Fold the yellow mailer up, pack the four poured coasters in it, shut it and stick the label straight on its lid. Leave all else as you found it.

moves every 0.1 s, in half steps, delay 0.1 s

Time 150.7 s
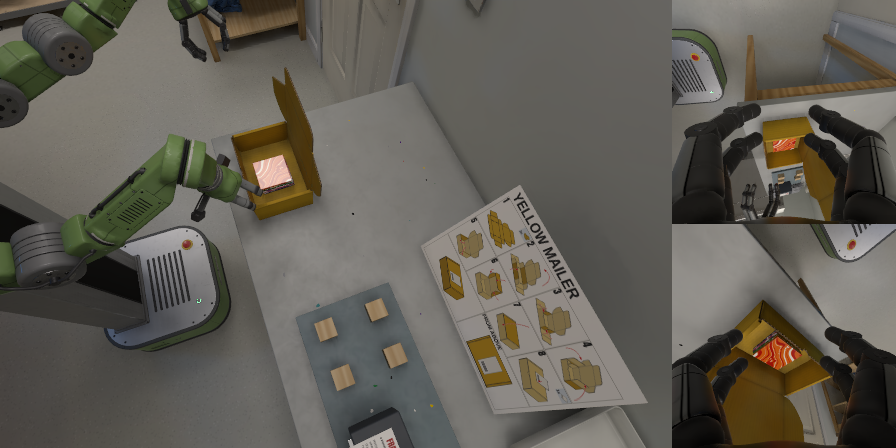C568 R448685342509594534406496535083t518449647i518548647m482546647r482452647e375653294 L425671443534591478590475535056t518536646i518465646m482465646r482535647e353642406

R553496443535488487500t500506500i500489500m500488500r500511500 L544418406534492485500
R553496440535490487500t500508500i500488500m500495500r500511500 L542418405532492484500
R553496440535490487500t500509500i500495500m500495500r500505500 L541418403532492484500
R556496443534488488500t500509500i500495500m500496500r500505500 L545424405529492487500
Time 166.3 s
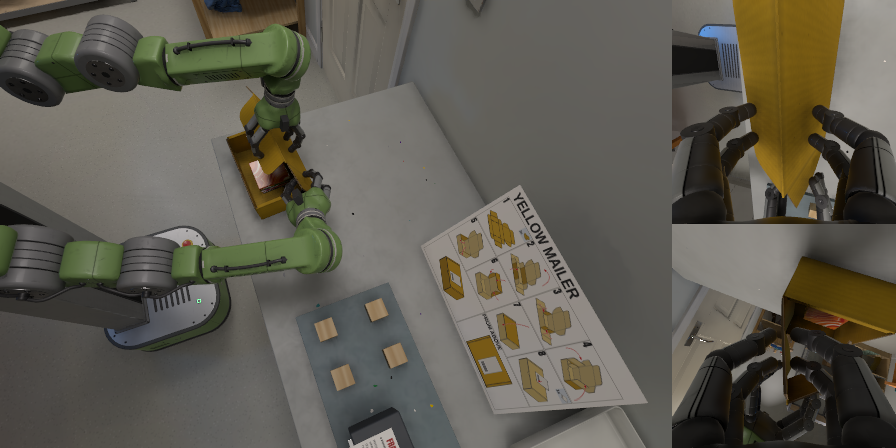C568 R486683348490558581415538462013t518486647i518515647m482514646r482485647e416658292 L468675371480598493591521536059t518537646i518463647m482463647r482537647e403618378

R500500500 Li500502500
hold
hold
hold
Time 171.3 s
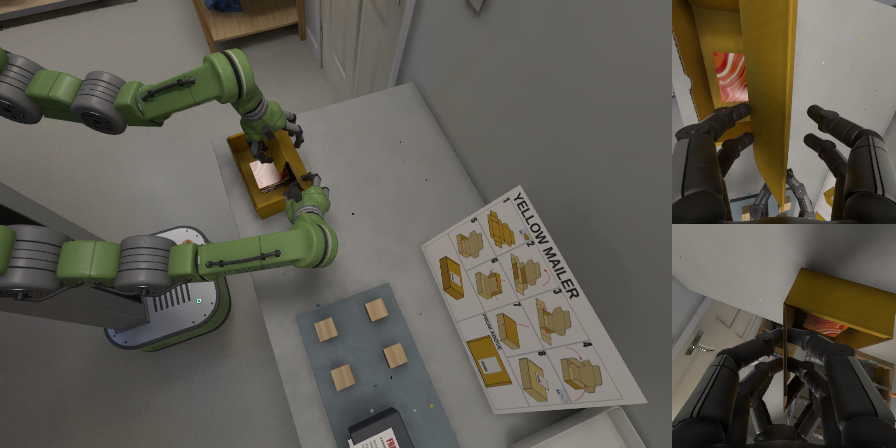C568 R487684348491560579415537462000t518495646i518508646m482506646r482494645e416657292 L471676372524596511588473540060t518532646i518457647m482457646r482532646e385643374

L464420523491504492500i500505500m500506500
L460448556480508489500i500506500m500505500
L462484585473510485500i500506500m500505500
L463508604469512484500i500506500m500505500
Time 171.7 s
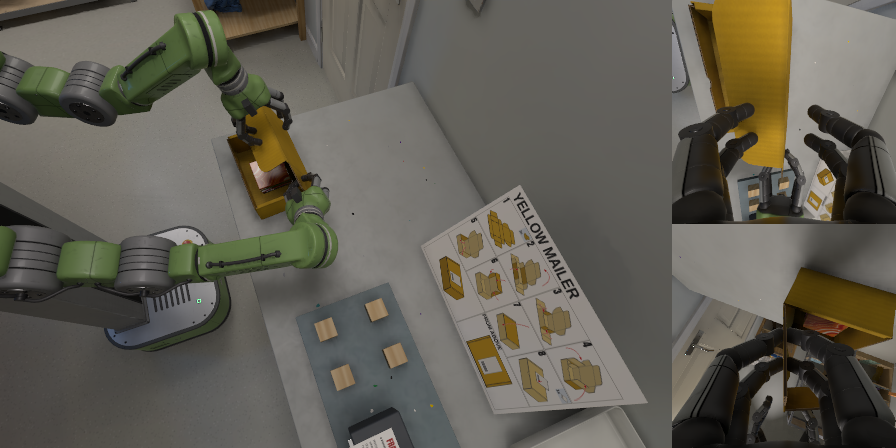C568 R487684347491560579415537462000t518495646i518507646m482506646r482494645e416657292 L465662379531595501587471539054t518532646i518462647m482463646r482532646e377643382

L463520609467514482500
L463522609469512481500i500503500
Re503498500 L463526609469512481500e461540566
L465526608469514481500i500503500
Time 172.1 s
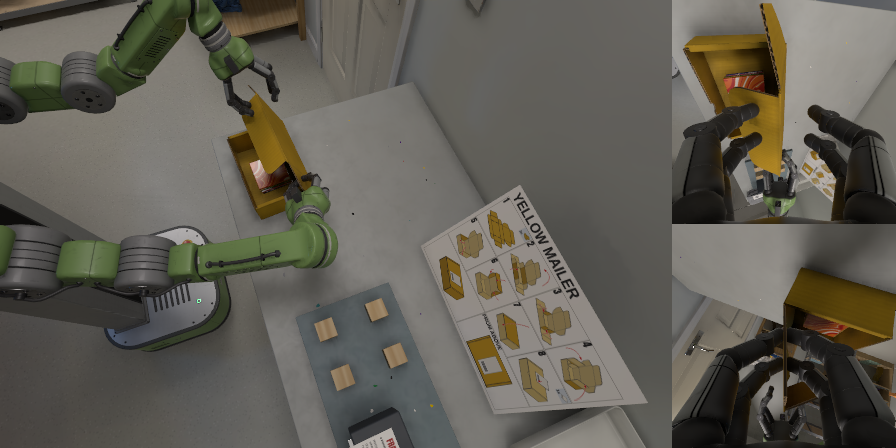C568 R487684347491561579415537462000t518495646i518507646m482506646r482494645e416657292 L458666401543587477587468538051t518532646i518466647m482467646r482532646e367652396

L465526608467514479500
L465524608467512479500i500501500
L465526605469512481500i500499500
L472538587470512482500i500499500
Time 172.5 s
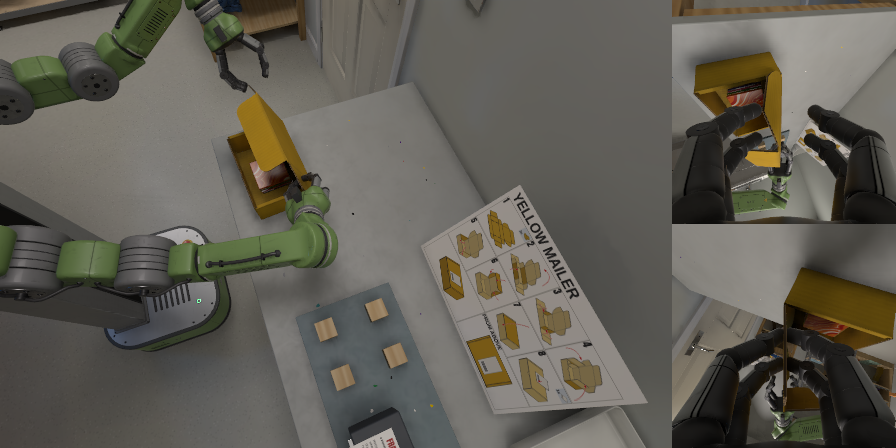C568 R487684348491561579415537462000t518495646i518507646m482506646r482494645e416657292 L451671423551572453585464538048t518532646i518468647m482467646r482532646e362654410

L492562534480508486500
L508572489490502493500
L508546477
hold
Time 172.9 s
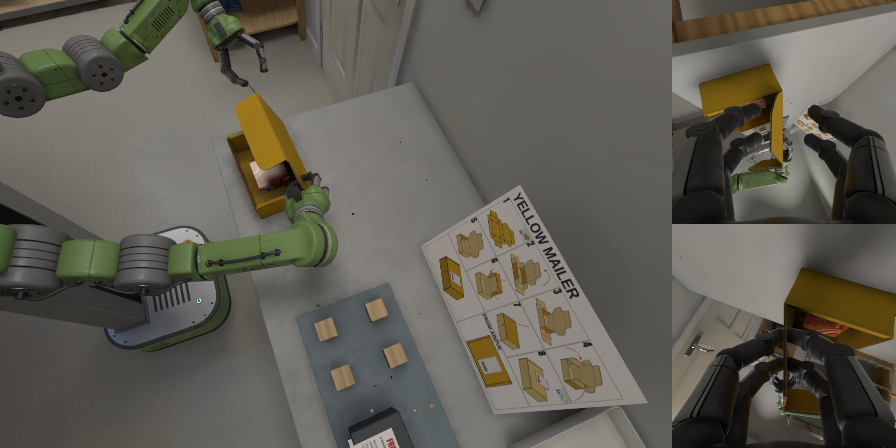C568 R487683348491561579415537462000t518495646i518507646m482506646r482494645e416657292 L450683428554561441584463539049t518532646i518467647m482467646r482532646e361659413

hold
hold
hold
hold
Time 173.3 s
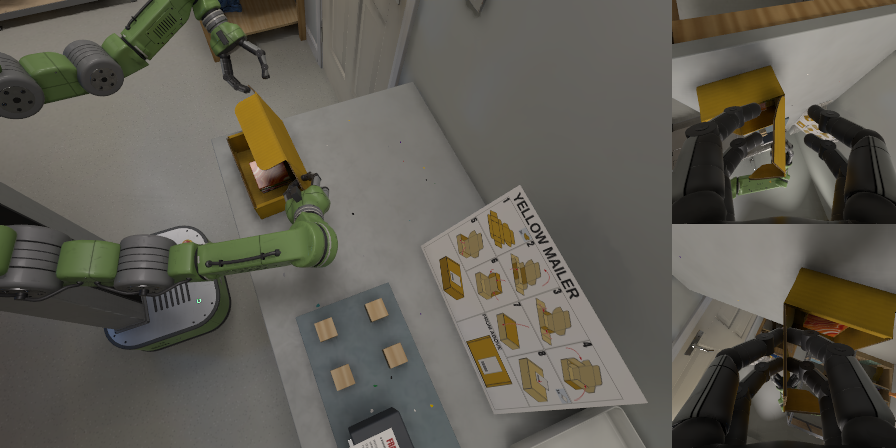C568 R487684348491561579415537462000t518495646i518507646m482506646r482494645e416657292 L450684428554561442584462539049t518532646i518467647m482467646r482532646e361659412

hold
L499498496
hold
L499498499
hold
L499498499t500499500i500501500m500501500r500499500
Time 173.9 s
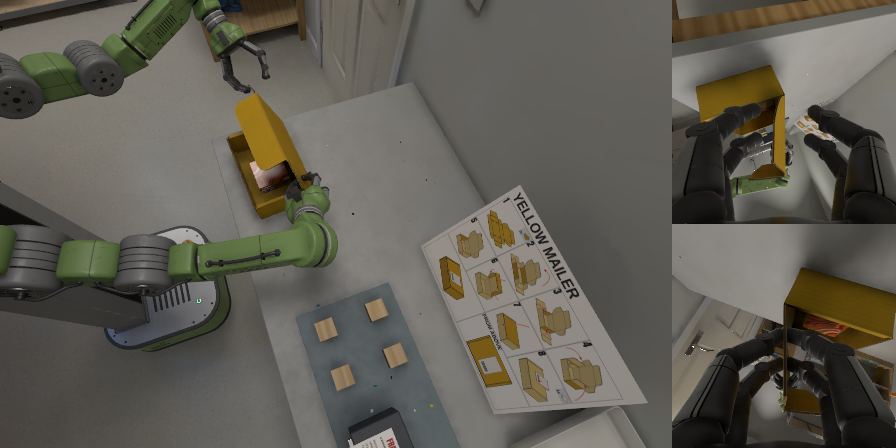C568 R487684348491561579415537462000t518495646i518507646m482506646r482494645e416657292 L450684428554561442584462539049t518532646i518467647m482467646r482532646e361659412

L507498484500502500500t500494500i500507500m500506500r500494500
R499498499499500501500 L519498463499502501500t500488500i500512500m500512500r500488500
Ri500461470r500536475 L526498447500502503500t500488500i500512500m500512500r500488500
R499498499499502501500 L527496446500502503500t500498500i500504499m500503500r500497500
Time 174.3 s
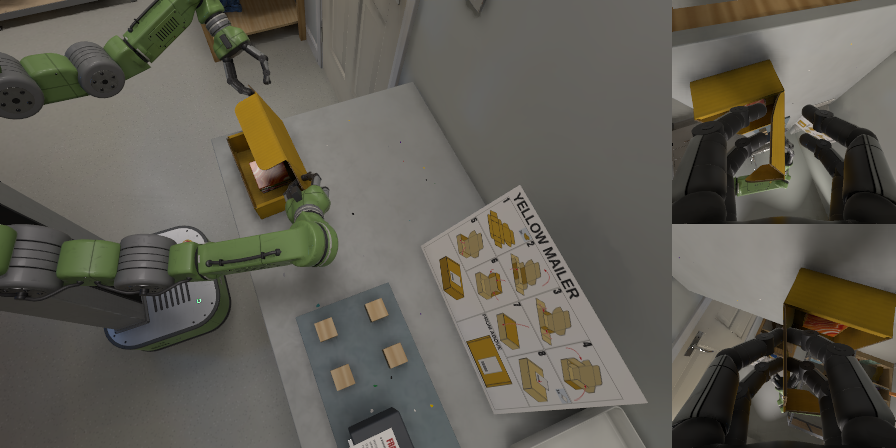C568 R487683348491561579415536462000t518495646i518507646m482506646r482494645e416657292 L454684421552561441585464538028t518522647i518477647m482477647r482522646e363660410

L518496462t500490496i500516494m500515495r500485495
Lt500479491i500530486m500529487r500471487
R499498499500500500500 Lt500471486i500539478m500539478r500461478
Lt500507504i500491505m500490505r500510505
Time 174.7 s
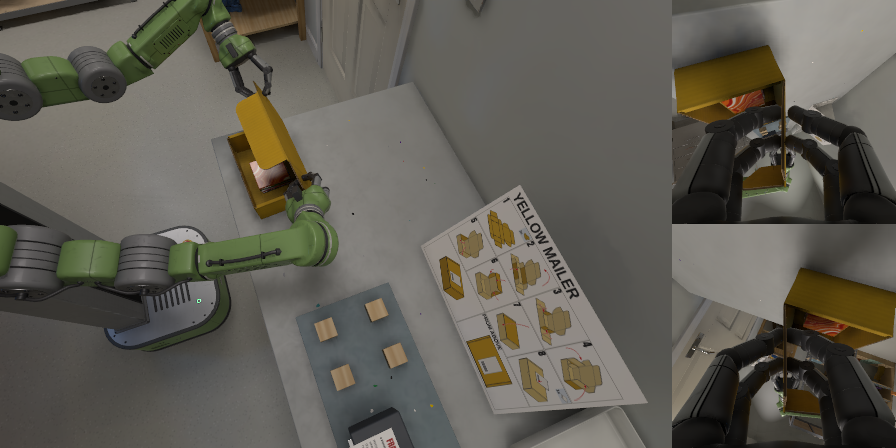C568 R487683348491561579414535463000t518495646i518507646m482506646r482494645e416657292 L457683416552562441586464537000t518507641i518494641m482494640r482507641e364660408

Lt500513506i500486506m500485507r500513506
Lt500510505i500491505m500490506r500508505
Lt500490496i500516494m500515494r500484494
Lt500475488i500535481m500535481r500466481
